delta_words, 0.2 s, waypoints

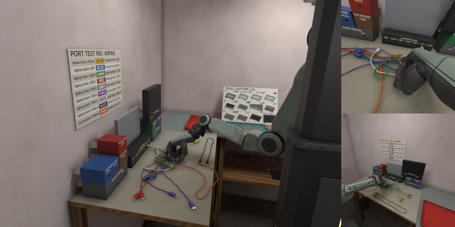R 24 543 1020, -18 91 -38, -90 1 43, 0, tips 22 48 130, 25 63 132, 8 52 81, -13 49 72. Base. Camera 545, 0 27 96, 100 -1 0

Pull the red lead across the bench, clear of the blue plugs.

R right 2 away 3 tipaway 0t500508496i501492495m500501496r500502496 B500500500
